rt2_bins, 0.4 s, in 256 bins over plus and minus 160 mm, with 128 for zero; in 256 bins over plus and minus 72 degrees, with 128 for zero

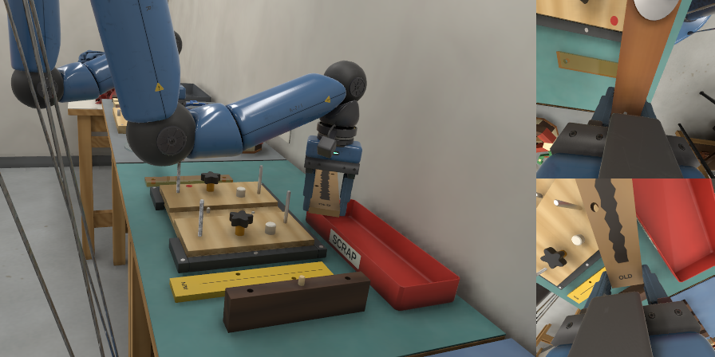R 465 -250 1005, -1 0 -100, 76 -65 -1, 55. L 363 279 1009, 0 0 -100, -98 22 0, 40. Base. Camera -86 -839 1326, 55 77 -33, 83 -55 10

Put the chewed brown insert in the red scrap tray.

0 178 76 106 128 128 157 141 128 128 128 128 128 128 181 128 128 128
